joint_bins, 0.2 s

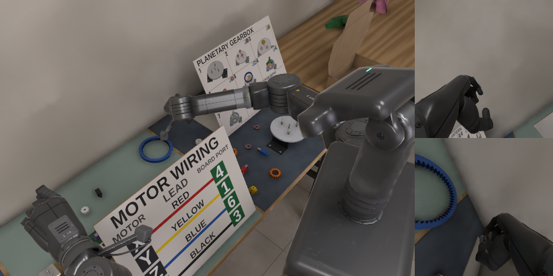R joints 69 44 -79 75 25 -78 44, 596 -420 57, -14 -55 -82, 97 -26 0, 8, tips 18 30 107, 18 62 108, 6 45 64, -10 42 57, -22 41 52. L joints 73 69 -63 131 20 -46 63, 518 204 346, 73 -15 -67, -62 27 -74, 19, tips 16 -23 106, 17 -71 108, 6 -43 74, -10 -40 66, -21 -39 60. Torso joints 296. Base. Camera 69 410 958, 32 -62 -72, -89 -46 0

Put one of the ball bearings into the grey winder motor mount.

138 139 132 153 135 120 125 0 128 128 128 128 128 128 128 128 128 128 128 128 128 128 128 128 128 128 128 128 128 128 51 128 128 128 128 128 128 128 128 128 128 128 128 128 128 128 128 128 128 128
